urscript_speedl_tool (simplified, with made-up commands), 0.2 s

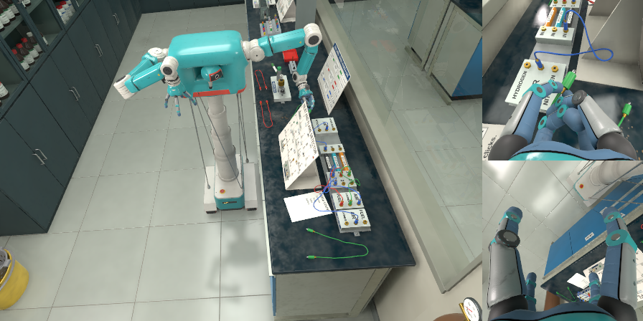R -382 936 1238, 0 100 0, 100 0 3, 126, tips 0 -73 123, 72 0 123, 0 72 123, -72 0 123. L 319 1241 1514, 23 56 -79, -64 -53 -56, 0, tips 0 -17 96, 8 0 123, 0 16 68, -8 0 123. Base. Camera 2226, -6 74 67, 100 8 0

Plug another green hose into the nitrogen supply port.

right: speedl(in_tool([0.000, 0.000, 0.000, 0.00, 0.00, 0.00]), a=5)
right: rq_move(0)
right: set_thumb([0.000, 0.000, 0.000])
right: set_index([0.000, 0.000, 0.000])
right: set_middle([0.000, 0.000, 0.000])
right: set_ring([0.000, 0.000, 0.000])
left: speedl(in_tool([0.176, -0.031, -0.021, 0.00, 0.14, 0.97]), a=5)
left: rq_move(255)
left: set_thumb([0.000, 0.000, 0.000])
left: set_index([0.000, 0.000, 0.000])
left: set_middle([0.000, 0.000, 0.000])
left: set_ring([0.000, 0.000, 0.000])
set_base([0.000, 0.000, 0.00])
